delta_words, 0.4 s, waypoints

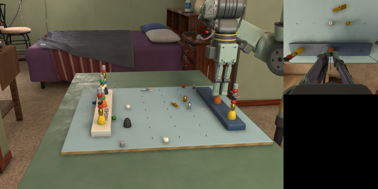R 241 281 760, 0 100 0, -8 0 100, 12. Base. Camera 355, 0 37 93, 100 0 0

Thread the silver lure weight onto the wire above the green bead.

R down 2 open 12 B500500500
